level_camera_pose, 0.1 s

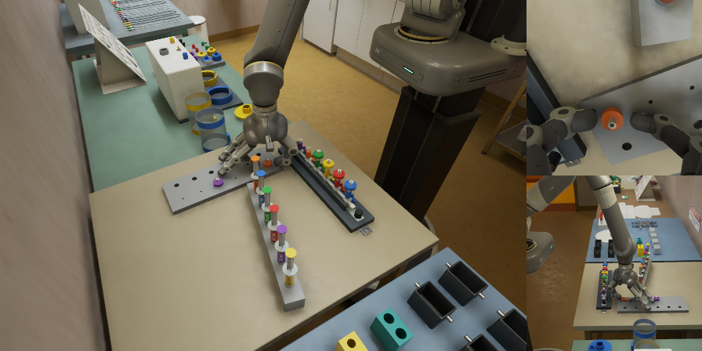R -11 582 631, 0 100 0, -100 0 -6, 37, tips 0 -32 158, 30 124 157, 0 29 160, -30 125 157. Base. Camera 599, -3 70 71, 100 4 0
R497645408500600500400500494037t500500500i500500500m500500500r500500500 B500500500

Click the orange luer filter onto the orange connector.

R497645408500600500400500494027t500506500i500500501m500495500r500499501
